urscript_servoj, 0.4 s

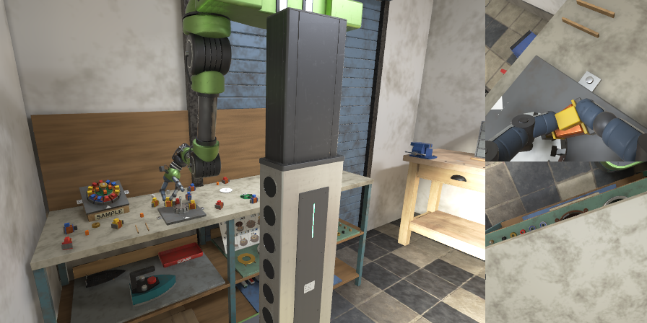R joints 43 -6 138 -36 -106 -137, 267 -481 252, 0 0 -100, 25 97 0, 126, tips 0 -75 146, 12 74 147, -12 74 147. L joints -6 8 85 -40 -93 -162, 440 298 82, -57 39 -72, 78 53 -33, 57, tips 0 16 146, 12 -104 128, -12 -11 143. Torso joints 731. Base. Camera -714 556 519, 84 -48 -23, -50 -87 -1
servoj([0.7570, -0.1050, 2.4070, -0.6211, -1.8535, -2.3960]) # right
rq_move(0) # right
set_thumb([0.000, -0.075, 0.146]) # right
set_index([0.012, 0.074, 0.147]) # right
set_middle([-0.012, 0.074, 0.147]) # right
servoj([-0.1118, 0.1404, 1.4817, -0.7059, -1.6190, -2.8293]) # left
rq_move(140) # left
set_thumb([0.000, 0.016, 0.146]) # left
set_index([0.012, -0.104, 0.128]) # left
set_middle([-0.012, -0.011, 0.143]) # left
set_torso([0.731])
set_base([0.000, 0.000, 0.0000])

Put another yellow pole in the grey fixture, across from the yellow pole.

servoj([-0.1133, 0.1414, 1.4440, -0.7043, -1.5897, -2.8040]) # left
rq_move(170) # left
set_thumb([0.000, 0.006, 0.142]) # left
set_index([0.012, -0.103, 0.129]) # left
set_middle([-0.012, 0.000, 0.138]) # left
